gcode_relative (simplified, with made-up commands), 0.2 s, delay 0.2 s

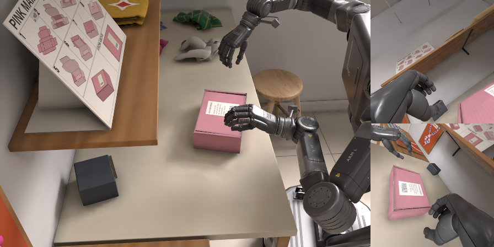R 460 -184 964, 9 10 -99, 66 74 14, 30, tips 15 24 124, 21 69 125, 4 69 126, -13 70 122, -27 72 109. L 448 144 950, 87 -2 -50, -50 2 -87, 30, tips 15 -24 125, 21 -69 126, 4 -69 126, -12 -70 122, -27 -72 109. Base. Camera 441 1062 1750, 13 -74 -66, -99 -15 -2

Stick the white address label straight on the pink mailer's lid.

T2 G91 G1 X0.2 Y-0.2 Z-0.4 A0.0 B0.0 C0.0 S30.0
